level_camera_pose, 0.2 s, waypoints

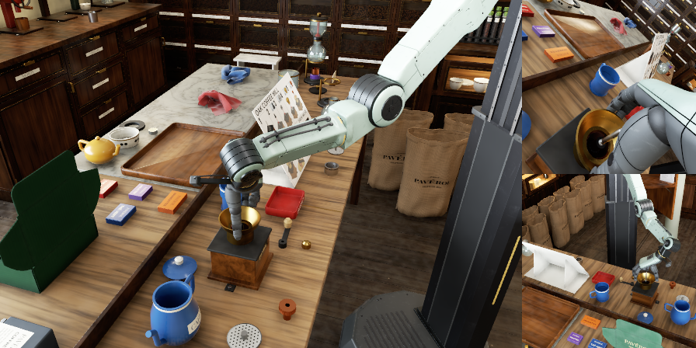R -54 650 872, 0 100 0, 3 0 100, 102, tips 19 -5 149, 30 116 150, 8 116 150, -13 49 80. Base. Camera 817, 0 52 86, 100 0 0
R487663468500600500503500600102t500500500i500500500m500500500r500500500 B500500500

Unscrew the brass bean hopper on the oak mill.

Ri500498500m500498500
